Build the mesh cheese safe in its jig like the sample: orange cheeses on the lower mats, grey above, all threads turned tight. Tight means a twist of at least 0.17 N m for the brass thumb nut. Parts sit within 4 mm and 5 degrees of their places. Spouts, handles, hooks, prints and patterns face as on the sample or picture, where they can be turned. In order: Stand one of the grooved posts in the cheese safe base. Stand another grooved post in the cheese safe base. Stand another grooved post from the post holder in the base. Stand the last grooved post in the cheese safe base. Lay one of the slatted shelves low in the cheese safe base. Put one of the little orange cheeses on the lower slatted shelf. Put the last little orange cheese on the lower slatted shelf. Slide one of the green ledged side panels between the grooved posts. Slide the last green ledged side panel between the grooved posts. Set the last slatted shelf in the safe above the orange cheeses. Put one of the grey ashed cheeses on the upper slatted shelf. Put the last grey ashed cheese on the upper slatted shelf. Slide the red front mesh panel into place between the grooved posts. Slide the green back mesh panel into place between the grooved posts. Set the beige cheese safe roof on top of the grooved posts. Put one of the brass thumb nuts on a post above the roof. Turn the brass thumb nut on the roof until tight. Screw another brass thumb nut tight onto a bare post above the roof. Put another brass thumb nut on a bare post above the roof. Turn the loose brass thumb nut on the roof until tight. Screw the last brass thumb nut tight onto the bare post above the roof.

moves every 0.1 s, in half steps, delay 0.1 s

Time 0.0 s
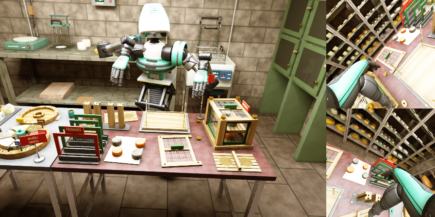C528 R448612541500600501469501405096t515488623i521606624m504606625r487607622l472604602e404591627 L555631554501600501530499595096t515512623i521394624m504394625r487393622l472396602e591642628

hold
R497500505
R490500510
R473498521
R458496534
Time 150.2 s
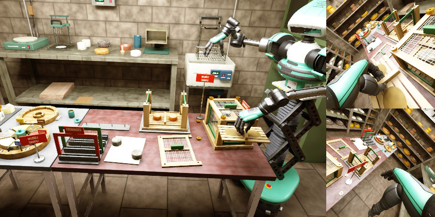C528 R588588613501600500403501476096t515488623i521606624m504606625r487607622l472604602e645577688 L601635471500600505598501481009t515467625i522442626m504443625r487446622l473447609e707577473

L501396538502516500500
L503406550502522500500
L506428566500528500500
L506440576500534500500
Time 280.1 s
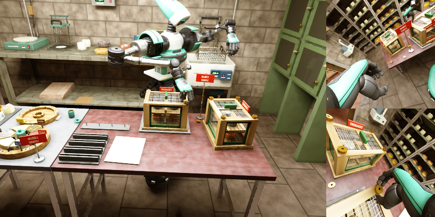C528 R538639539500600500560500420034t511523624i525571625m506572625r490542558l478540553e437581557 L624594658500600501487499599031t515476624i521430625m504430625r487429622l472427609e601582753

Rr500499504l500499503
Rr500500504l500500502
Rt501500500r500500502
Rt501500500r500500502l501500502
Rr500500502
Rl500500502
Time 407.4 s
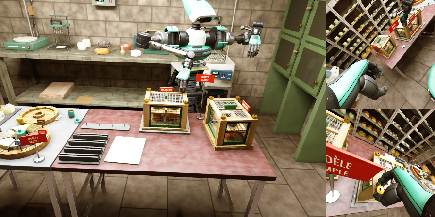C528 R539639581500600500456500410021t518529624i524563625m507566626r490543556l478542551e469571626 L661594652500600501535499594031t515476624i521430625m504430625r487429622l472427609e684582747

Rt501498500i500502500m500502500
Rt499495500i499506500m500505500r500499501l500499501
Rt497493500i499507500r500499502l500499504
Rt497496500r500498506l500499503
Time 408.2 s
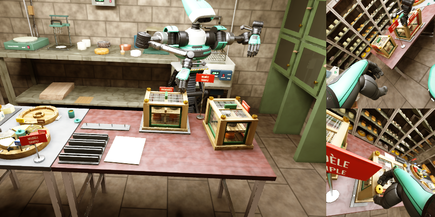C528 R539639582500600500456500410034t515522625i523572625m506571625r490539563l479539558e469571626 L660594652500600501535499594031t515476624i521430625m504430625r487429622l472427609e684582747

hold
Rl500500501
hold
hold
R502500500
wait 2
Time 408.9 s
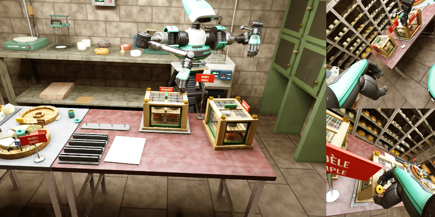C528 R539639581500600500456500410034t515522625i523572625m506571625r490540566l478539560e469571626 L660594652500600501535499594031t515476624i521430625m504430625r487429622l472427609e684582747

hold
R498492502
R497482507
R494466511
R492452520
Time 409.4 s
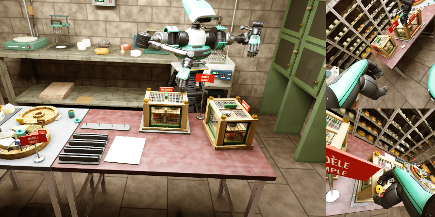C528 R538637582500600500456500410034t515522625i523572625m506571625r490540566l478539560e468570627 L660594652500600501535499594031t515476624i521430625m504430625r487429622l472427609e684582747

R485438529
R483428538
R480426543e473478530
R478428545
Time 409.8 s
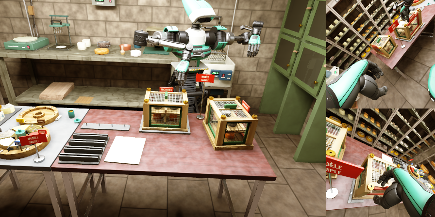C528 R536624588501600500456500410034t515522625i523572625m506571625r490540566l478539560e463567632 L660594652500600501535499594031t515476624i521430625m504430625r487429622l472427609e684582747

R479436541
R484446534
R488462525
R493476516
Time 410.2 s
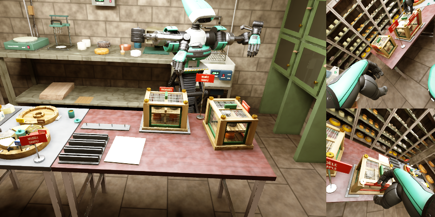C528 R532612596501600500456500410034t515522625i523572625m506571625r490540566l478539560e459565636 L660594652500600501535499594031t515476624i521430625m504430625r487429622l472427609e684583747

hold
hold
hold
hold
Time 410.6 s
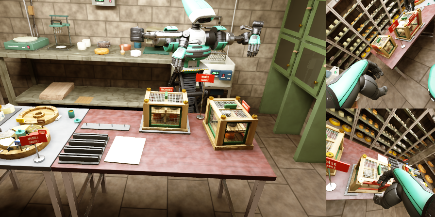C528 R531610597501600500456500410034t515522625i523572625m506571625r490540566l478539560e458565637 L660594652500600501535499594031t515476624i521430625m504430625r487429622l472427609e684583747

R500498500
hold
hold
hold
hold
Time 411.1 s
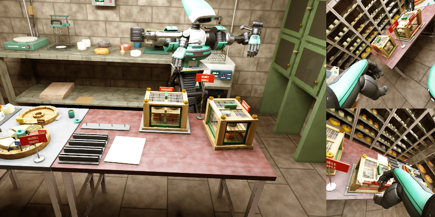C528 R531610597501600500456501410034t515522625i523572625m506571625r490540566l478539560e458565637 L660594652500600501535499594031t515476624i521430625m504430625r487429622l472427609e684583747

hold
hold
hold
hold
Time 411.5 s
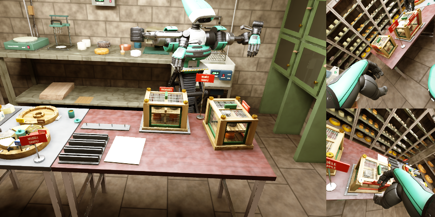C528 R531610597501600500456500410034t515522625i523572625m506571625r490540566l478539560e458565637 L660594652500600501535499594031t515476624i521430625m504430625r487429622l472427609e684583747

R500500500
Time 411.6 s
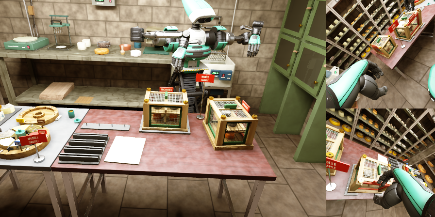C528 R531610597501600500456500410034t515522625i523572625m506571625r490540566l478539560e458565637 L660594652500600501535499594031t515476624i521430625m504430625r487429622l472427609e684583747

done
